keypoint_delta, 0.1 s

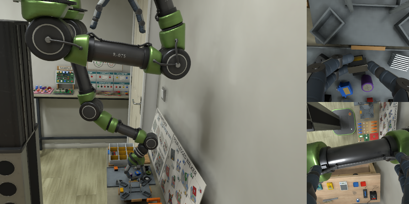R -106 7 772, 0 100 0, 98 0 19, 126, tips 0 -75 146, 12 74 147, -12 74 147. L -37 791 1129, 0 100 0, -99 0 -13, 26, tips 0 24 145, 12 -15 146, -12 -22 147. Base. Camera 1625, 2 30 95, 100 -8 0

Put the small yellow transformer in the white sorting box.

R500500500500500500500500500 L500499500514501502485501498t500494498i500502499m500507498 B500500500
